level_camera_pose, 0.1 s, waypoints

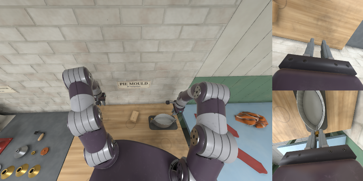R 324 702 385, -1 100 1, 0 -1 100, 13. L -295 665 451, 1 100 -1, -100 1 -9, 26. Base. Camera 1709, 0 74 68, 100 0 0
R581675346499600501500499600013 L426666363501600499400501491026 B500500500

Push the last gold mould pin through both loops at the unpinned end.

R592678344500600500500500600000
